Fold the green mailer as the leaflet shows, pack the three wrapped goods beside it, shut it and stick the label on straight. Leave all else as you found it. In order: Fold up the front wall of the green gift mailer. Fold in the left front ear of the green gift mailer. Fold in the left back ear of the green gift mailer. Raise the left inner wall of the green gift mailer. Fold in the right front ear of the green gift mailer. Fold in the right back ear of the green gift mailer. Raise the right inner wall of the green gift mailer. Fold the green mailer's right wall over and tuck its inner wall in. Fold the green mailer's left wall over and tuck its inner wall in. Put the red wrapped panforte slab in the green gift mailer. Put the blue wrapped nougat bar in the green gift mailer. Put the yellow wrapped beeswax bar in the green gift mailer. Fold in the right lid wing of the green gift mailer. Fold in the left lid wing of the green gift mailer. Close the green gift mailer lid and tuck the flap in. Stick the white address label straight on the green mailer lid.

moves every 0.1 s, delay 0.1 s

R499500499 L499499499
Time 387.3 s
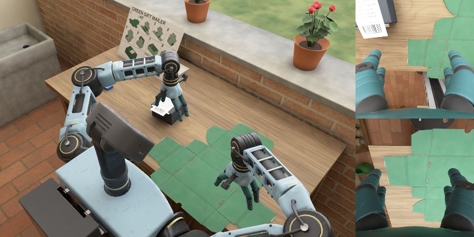C545 R552726392500600500426500567112t519434631i519566631m481566631r481434631e572659319 L497719485500600500574500433112t519566631i519434631m481434631r481566631e422677471

R499497499 L499497499
R499490499e500491501 L499490499e501491500
R500481499e500482501 L500481499e502482500
R500471499e500474501 L500471499e502474500
R500467499e500471500 L499467499e502470500
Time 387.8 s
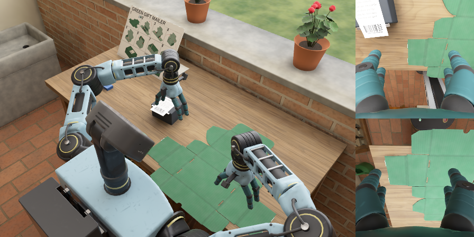C545 R552722392500600500426500567112t519434631i519566631m481566631r481434631e572655319 L497715485500600500574500433112t519566631i519434631m481434631r481566631e422673471

R499466499e500470501 L499466499e502470500
R499468499e500470501 L499467499e502470500
R499471499e500470501 L500470499e501471500
R499477499e501472502 L499477499e501473501
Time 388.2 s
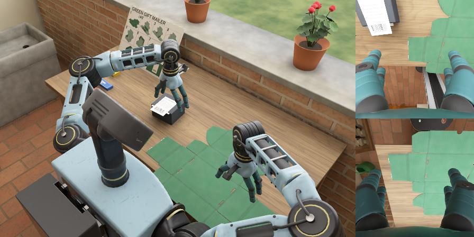C545 R552712392500600500426500567112t519434631i519566631m481566631r481434631e572646319 L497706485500600500574500433112t519566631i519434631m481434631r481566631e422663471

L499486499e501483501
R499493499 Le500489500
hold
hold
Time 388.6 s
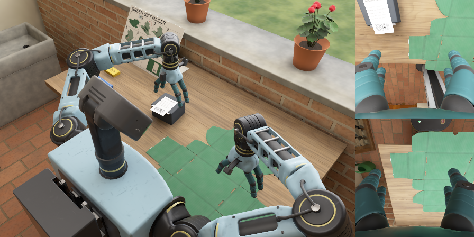C545 R552708392500600500426500567112t519434631i519566631m481566631r481434631e572641319 L496701485500600500574500433112t519566631i519434631m481434631r481566631e422658471

hold
hold
B499501500
B492508497
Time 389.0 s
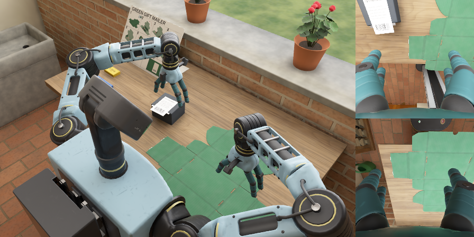C545 R552708392500600500426500567112t519434631i519566631m481566631r481434631e572641319 L496701485500600500574500433112t519566631i519434631m481434631r481566631e422658471

B483518492
R496498499 B475526489
B475527489
B481520493
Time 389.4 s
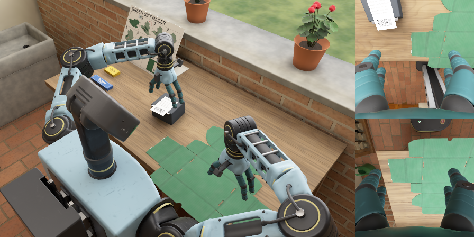C545 R540708389500600500427500569112t519434631i519566631m481566631r481434631e559641315 L487701483500600500573500431112t519566631i519434631m481434631r481566631e412658472

hold
hold
hold
hold
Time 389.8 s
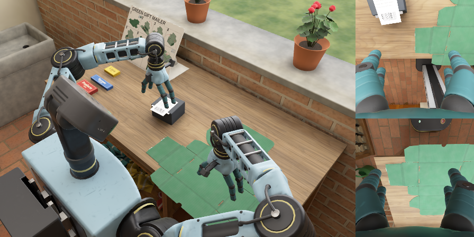C545 R539708389499600500428500569112t519434631i519566631m481566631r481434631e556641315 L486701483499600500572500431112t519566631i519434631m481434631r481566631e411658472

hold
hold
hold
hold
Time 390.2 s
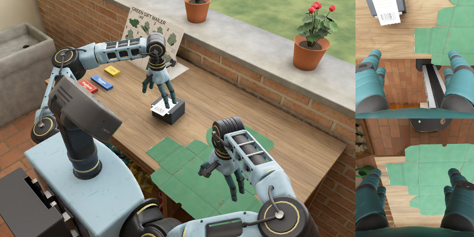C545 R537708389500600500428500569112t519434631i519566631m481566631r481434631e556641315 L484701483500600500572500431112t519566631i519434631m481434631r481566631e410658472

hold
hold
hold
hold
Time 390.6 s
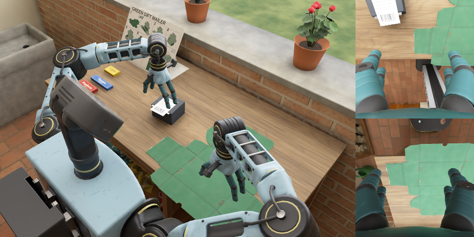C545 R538708389500600500428500569112t519434631i519566631m481566631r481434631e556641315 L485701483500600500572500431112t519566631i519434631m481434631r481566631e410658472

hold
R504511516505486500500 L505513481500486497500
R509523533509471500500 L510526462500471494500
R513533547513459500500 L514537445500459491500
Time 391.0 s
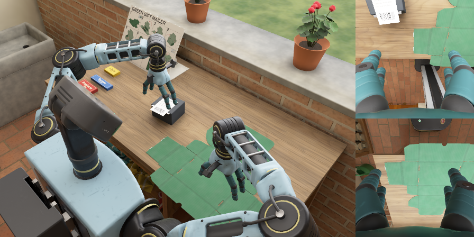C545 R539710393499600503421498561112t519434631i519566631m481566631r481434631e557642317 L487704479502600500579499439112t519566631i519434631m481434631r481566631e410659472

R515537553515454500500 L515540439500454489500
R516538555517453500500 L516541436500453488500
R516539555517453500500 L516542435499452488500
R516539555518453500500 L516542434499452488500e524504500
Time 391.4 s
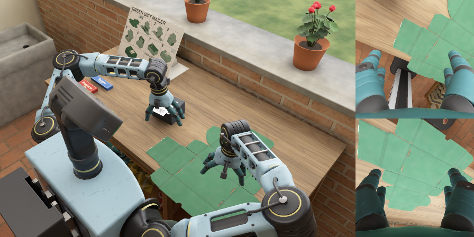C545 R544723412492598518401490508112t519434631i519566631m481566631r481434631e560650327 L493719459513599507599487491112t519566631i519434631m481434631r481566631e410662473

R516539555518452500500 L516543435499452488500e533503499
R516539556518452500500 L516543435499452489500
R517539556518452500500 L516542434499452488500
R517539557518453500500 L516542434499452488500
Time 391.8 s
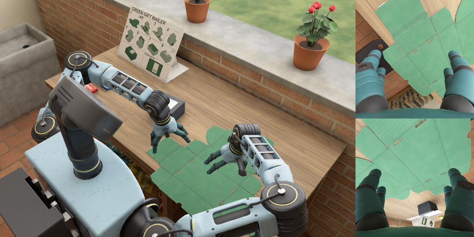C545 R548734428480594526408491462112t519434631i519566631m481566631r481434631e562662339 L498730441519597514591477535112t519566631i519434631m481434631r481566631e423663472

R516538554517456500500 L515540438499455489500
R511528539513468499500 L511529454499467491500
R505516522509481499500 L506516473
L501506488
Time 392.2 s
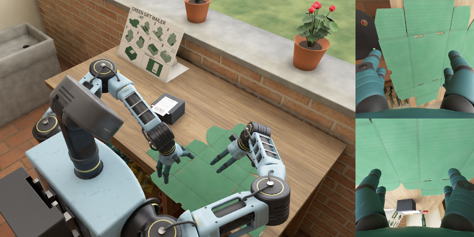C545 R552744442468590529430498428112t519434631i519566631m481566631r481434631e559675352 L503741426521595523567469568112t519566631i519434631m481434631r481566631e440668467

hold
hold
hold
hold
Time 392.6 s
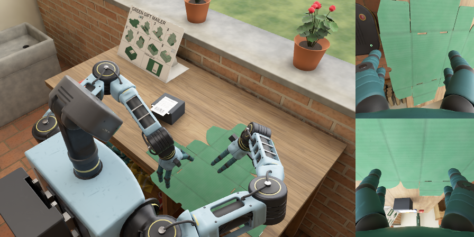C545 R552744442468590530431500427112t519434631i519566631m481566631r481434631e559676352 L502741425521595522566469569112t519566631i519434631m481434631r481566631e441668467

hold
hold
hold
hold
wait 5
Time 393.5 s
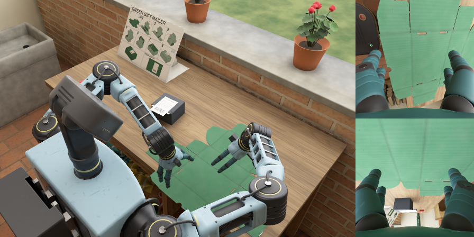C545 R552744442468590530431500427112t519434631i519566631m481566631r481434631e559676352 L502741425521595522566469569112t519566631i519434631m481434631r481566631e441668467

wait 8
R498506500t500502500i500499500m500499500r500501500 L498502498501500499500t500498500i500502500m500502500r500498500
R497513500t500505502i500492503m500492503r500508503 L497505496t500495502i500508503m500508503r500492503
R496518500t500504500i500496500m500496500r500504500 L496508495502500498500t500496500i500504500m500504500r500496500
R496520500t500505501i500492502m500492502r500508502 L496509494502500498500t500495501i500508502m500508502r500492502
R496521500t500512503i500481504m500481504r500519504 L496509494503500498500t500488503i500519504m500519504r500481504
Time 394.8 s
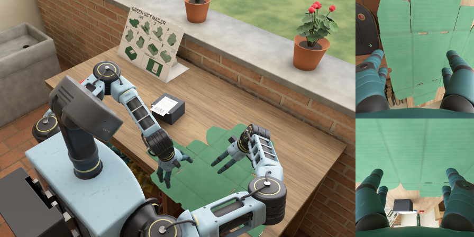C545 R552748442468590530431500427106t519439632i519561632m481561632r481439632e559678353 L502743424523595523565467568107t519562632i519439632m481439632r481561632e442669467

R497522500t500503499i500499499m500499499r500501499 L496509494503500498500t500497499i500502499m500502499r500498499
R497527500i500503497m500503497r500498497 L496509495503499497500
R498531500i500507496m500507496 L496509495t500502497i500494496m500494496r500506496
R498532500t500502500i500498500m500498500r500502500 L496509494502500497500t500498499i500499498m500499498r500501498
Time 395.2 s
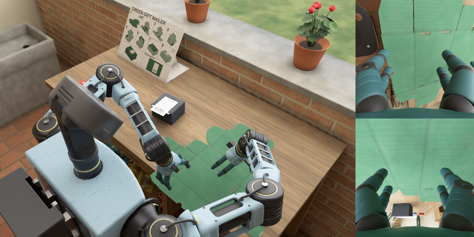C545 R551755443468590530431500427097t519443632i519556632m481556632r481444632e558682354 L501746423525593527564464567097t519557632i519444632m481444632r481556632e443671466

R498529500t500511501i500485502m500485502r500515502 L496509494502500498500t500495500i500502499m500502499r500498499
R498524499t500499500i500500499m500500499r500499500 L496509494503500498500t500495500i500504500m500504500r500496500e507501497
R498526499 L496509495503500498500t500495500i500505500m500505500r500495500
R498526498m500508498r500492498 L497510496502500498500t500495500i500505500m500505500r500495500
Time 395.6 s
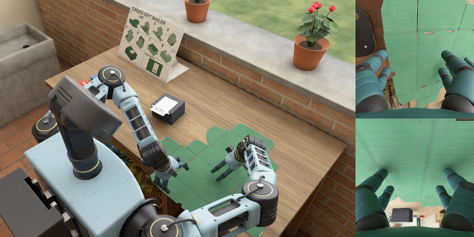C545 R551761443468590530431499428096t518445631i519557630m481553632r481447632e556686356 L499749421528592529563460566089t519551631i519447631m481447631r481553631e446672465

R499526499t501497499i500501501 L499510496502500498500t500495500i500505500m500505500r500495500
R502502502500500500500t501498499i500500502m500501500r500500499 L503501502500500500500t500495500i500505500m500505500r500495500
L504498504499500501500t500496500i500505500m500505500r500495500
Rt502499500i500500502m500499500 L504496504i500503500m500503500r500497500
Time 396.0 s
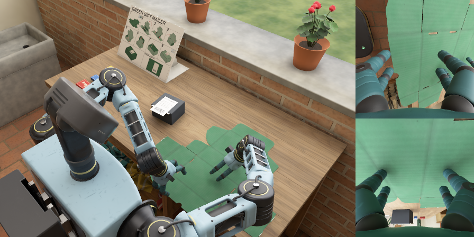C545 R551761443468591528431498428096t518444631i519556630m481557631r481444631e556685357 L499750420529591531562458566078t519546631i519452631m481452631r481548631e446673464

Rt502497500 Lt500488500i500517500m500517500r500483500
R500503500501500501500i500497502 Lt500479498i500531496m500531496r500469496
R500503499t502494500i500496502 Lt500476496i500537492m500537492r500463492
R500502499
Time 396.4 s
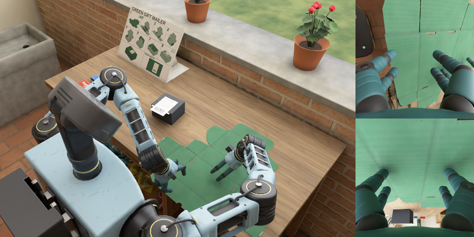C545 R551761443468590529431499428096t518447631i519559631m481556631r481444631e556685357 L499750420528591530563459566041t519530630i519473630m481473630r481527630e446672464

R500501499t501494499i500495501 Lt500493499i500514496m500514496r500486496
R500501499 Lt500499501i500503500m500503500r500497500
R499500499t501494498 Lt500501501i500499502m500499502r500501502
R499499499i500496500 Lt500501500i500498501m500498501r500502501
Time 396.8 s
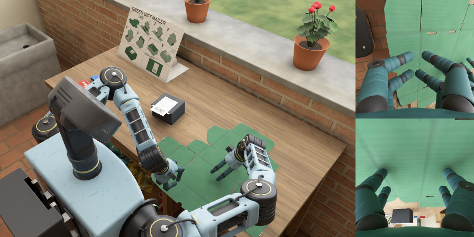C545 R551761443468590529431498428096t519444631i519556632m481556631r481444631e556685356 L499750421528591530563459566012t519519628i519491625m481491625r481509625e446672464

R499498499 Lt500525502i500465505m500465505r500535505
Rt500497499i500498500 Li500465505r500535505
Rt500499500 Lm500471503
Ri500502499 Lt500507500
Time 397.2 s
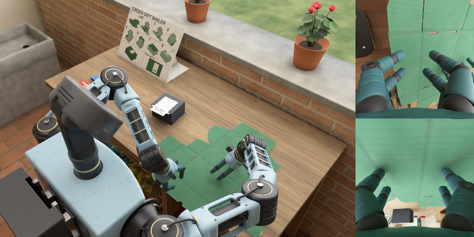C545 R551760443468590529431498428097t520440630i519553632m481556631r481444631e556685356 L500750421528591530563459566066t519543631i519461631m481461631r481539631e446672464

R498500499t499502500i500503499m500501500r500499500 Lt500500497i500498495m500498495r500502495
R499503499t499503501 L498503497501500499500t500495491i500504491m500503491r500496491
R499506499i500502500 L497507495502500498500t500490487i500511485m500511485r500489485
R499509499 L496511493503501497500t500489491i500509494m500508494r500491494
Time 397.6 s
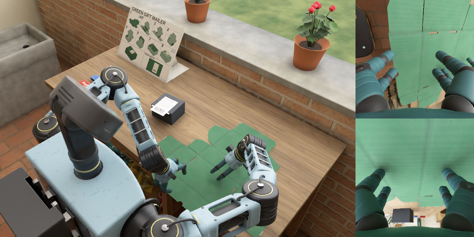C545 R551760443468590530431499428098t519442631i519556631m481557631r481444631e557685356 L499750420528591530563459566064t519540625i519460626m481460625r481540626e447673464

R498512499 L495513493504501497500t500494499i500510498m500510498r500490498
R498512499t500502500 L496514493504501496500t500495494i500505494m500505494r500495494
L496514493504500496500t500495492i500506490m500506490r500494490
R498512499t501503501 L497514492504500496500t500501498i500497499m500498499r500503499
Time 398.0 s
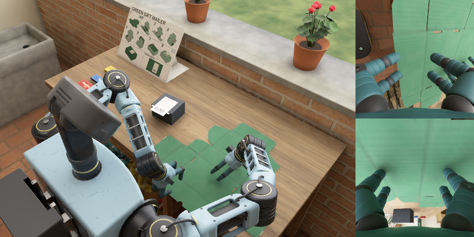C545 R551761443469590530430499428099t518442630i519557631m481557631r481443631e556685356 L498754418532588534561453563042t519529615i519471616m481471616r481529616e450676462

R498512499 L496513492504500496500t500495498i500507497m500507497r500493497
L496513492504501496500t500497497i500502497m500502497r500498497
Ri500500501 L496513493504501496500t500494494i500505493m500505493r500495493
Rt501503501 L496513493504501496500t500500499i500500499m500501499r500500499
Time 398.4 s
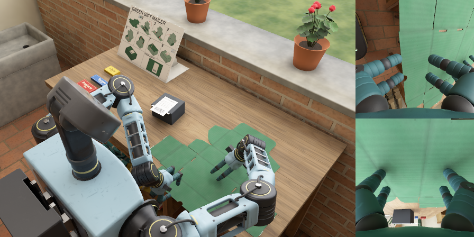C545 R551761443469590530430500428099t518442631i519557631m481557631r481443631e556685357 L497758415536585538560448561035t519526612i519475613m481474613r481525613e453680459

L497513493504500496500t500495498i500508496m500508496r500492496
Rt502503501 L498516494504500496500t500498498i500501498m500502498r500499498e512510489
L499520495504501496500t500499498m500501498
Rt502503502 L504523502504501496500t500498498i500503498m500503498r500497498
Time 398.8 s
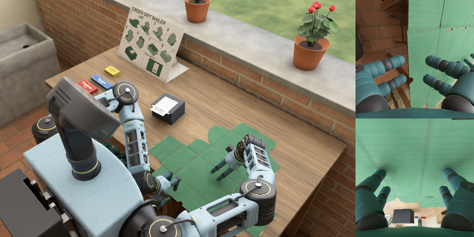C545 R551761443469590530430500428099t518443631i519557631m481557631r481443631e556685357 L496762413540582541557443559028t519522609i519478609m481479609r481522609e457683456

Ri500499501 L509523508503501496500t500494497i500509496m500508496r500491496
L514517514502500497500t500499500i500502499m500502499r500498499
L517509517t500496498i500506497m500506497r500494497
Rt502504501 L514504514t500501502i500497502m500497502r500503502
